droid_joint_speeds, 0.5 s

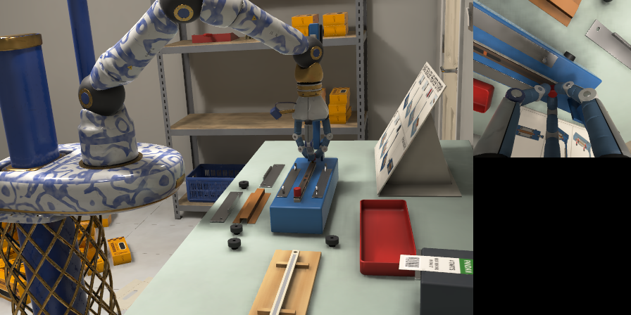R joints 20 48 49 92 -40 59 -49, 554 115 970, 0 0 -100, -1 100 0, 10, tips 0 -11 146, 11 6 146, -12 7 146. Torso joints 594. Base. Camera 763 -1236 1367, -28 92 -28, 96 27 -7

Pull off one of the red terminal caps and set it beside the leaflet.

[0.01, -0.03, 0.02, -0.01, 0.03, 0.04, -0.02, 1.00, 0.000, 0.000, 0.000, 0.000, 0.000, 0.000, 0.000, 0.000, 0.000, 0.000, 0.000, 0.000, 0.000]
